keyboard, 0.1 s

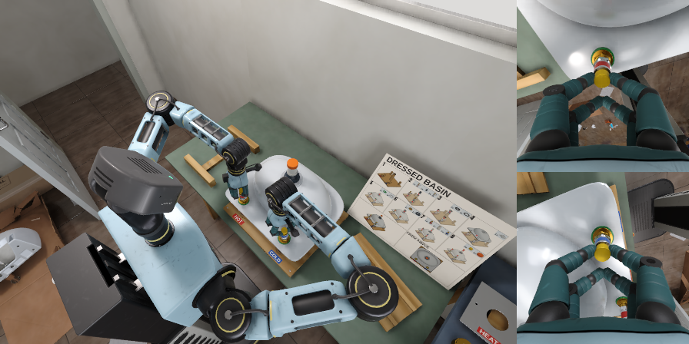R 20 820 359, 1 100 -1, -90 0 -44, 12, tips 19 -15 130, 19 14 130, -19 6 127, -19 -4 127. L -138 818 500, -12 99 -5, 39 0 -92, 13, tips 19 13 130, 19 -16 131, -19 -5 127, -19 5 127. Base. Camera 1013, -6 81 58, 100 7 0

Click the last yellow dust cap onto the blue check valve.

R> r2 x12 L> r3 x13
